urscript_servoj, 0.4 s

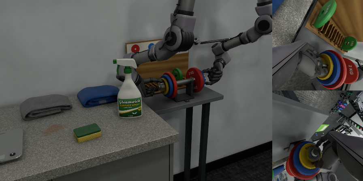R joints -18 9 81 76 -93 122, 190 -104 89, 34 94 0, -78 29 -55, 24, tips 4 19 123, 23 73 125, 5 43 69, -12 41 60, -27 39 56. L joints -1 9 71 59 -87 28, 291 151 83, -51 -85 -14, -49 15 86, 27, tips 25 -15 124, 23 -71 125, 5 -45 63, -12 -43 55, -28 -40 51. Torso joints 775. Base. Camera -516 1016 529, 70 -61 -36, -67 -74 -5
servoj([-0.3173, 0.1604, 1.4140, 1.3338, -1.6178, 2.1311]) # right
rq_move(191) # right
set_thumb([0.004, 0.019, 0.123]) # right
set_index([0.023, 0.073, 0.125]) # right
set_middle([0.005, 0.043, 0.069]) # right
set_ring([-0.012, 0.041, 0.060]) # right
set_little([-0.027, 0.039, 0.056]) # right
servoj([-0.0090, 0.1614, 1.2357, 1.0335, -1.5116, 0.4970]) # left
rq_move(182) # left
set_thumb([0.025, -0.015, 0.124]) # left
set_index([0.023, -0.071, 0.125]) # left
set_middle([0.005, -0.045, 0.063]) # left
set_ring([-0.012, -0.043, 0.055]) # left
set_little([-0.028, -0.040, 0.051]) # left
set_torso([0.775])
set_base([0.000, 0.000, 0.0000])

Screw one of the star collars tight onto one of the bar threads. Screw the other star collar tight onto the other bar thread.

servoj([-0.3089, 0.1618, 1.4003, 1.3390, -1.6187, 2.1304]) # right
rq_move(152) # right
set_thumb([0.016, 0.010, 0.124]) # right
set_index([0.024, 0.083, 0.126]) # right
set_middle([0.005, 0.043, 0.074]) # right
set_ring([-0.012, 0.039, 0.065]) # right
set_little([-0.027, 0.038, 0.059]) # right
servoj([-0.0164, 0.1614, 1.2380, 1.0309, -1.5074, 0.4929]) # left
rq_move(169) # left
set_thumb([0.020, -0.011, 0.124]) # left
set_index([0.023, -0.077, 0.125]) # left
set_middle([0.005, -0.044, 0.066]) # left
set_ring([-0.012, -0.042, 0.058]) # left
set_little([-0.028, -0.040, 0.053]) # left
set_base([0.000, 0.000, -0.0002])
